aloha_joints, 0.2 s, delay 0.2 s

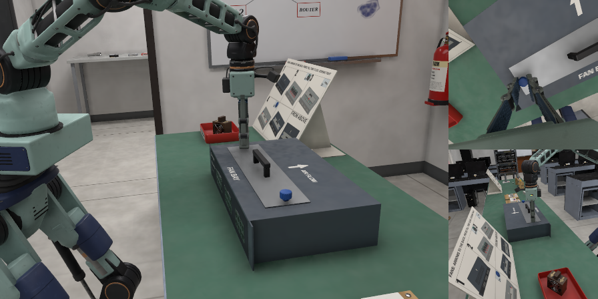R joints 25 60 69 94 -60 70 -128, 534 160 26, 0 -1 -100, 10 -99 1, 20. Torso joints 356. Camera 657 -832 332, -17 93 -32, 99 16 -4
[0.438, 1.052, 1.207, 1.646, -1.052, 1.225, -2.226, 0.15, 0.356]

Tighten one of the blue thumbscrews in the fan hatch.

[0.391, 0.969, 1.094, 1.642, -0.942, 1.149, -1.431, 0.09, 0.357]
